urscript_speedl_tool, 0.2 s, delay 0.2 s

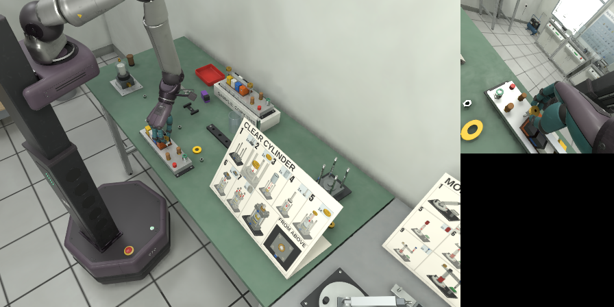R -246 919 889, 2 100 -3, -51 -2 -86, 16, tips 15 31 124, 24 62 126, 6 61 125, -10 43 56, -22 42 51. Base. Camera 1009, 0 75 66, 100 0 0

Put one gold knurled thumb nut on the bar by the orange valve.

speedl(in_tool([0.003, -0.001, 0.000, -0.01, -0.03, -0.40]), a=5)
rq_move(200)
set_thumb([-0.004, -0.047, 0.006])
set_index([0.006, 0.037, 0.006])
set_middle([0.000, 0.026, 0.005])
set_ring([0.000, 0.000, 0.000])
set_little([0.000, 0.000, 0.000])
set_base([0.000, 0.000, 0.00])
